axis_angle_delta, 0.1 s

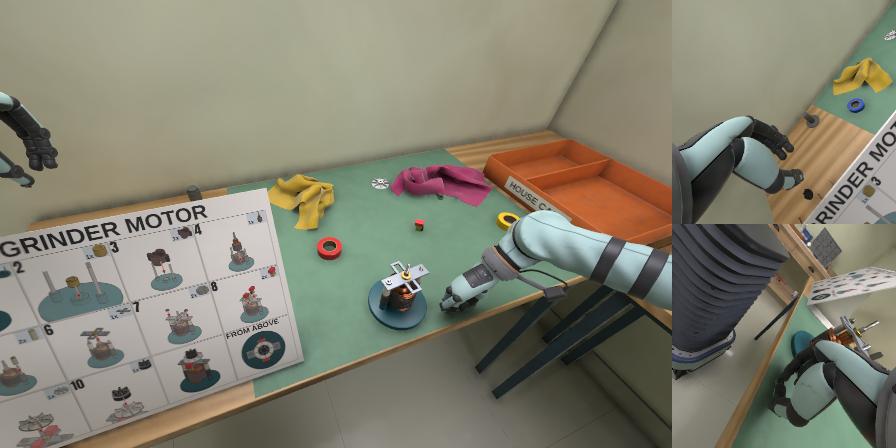R 436 -281 6, 0 0 -100, -11 99 0, 0, tips 15 29 90, 15 47 91, 5 36 54. L 483 306 327, 0 0 -100, -99 -12 0, 23, tips 13 -22 104, 20 -57 105, 5 -57 106. Base. Camera 174 -9 507, 72 -8 -69, -10 -100 2

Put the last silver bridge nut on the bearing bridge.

right position: 1.4 0.1 0.6; rotation: -0.77 -0.52 -0.37 0.1; gripper: 0.0; thumb: 0.1 0.9 -0.4; index: 0.2 -0.9 -0.4; middle: 0.0 0.1 -0.1
left position: 0.0 0.0 0.0; rotation: -0.98 -0.18 0.08 0.1; gripper: 2.3; index: 0.0 0.0 0.0; middle: 0.0 0.0 0.0
base: 0.0 0.0 0.0
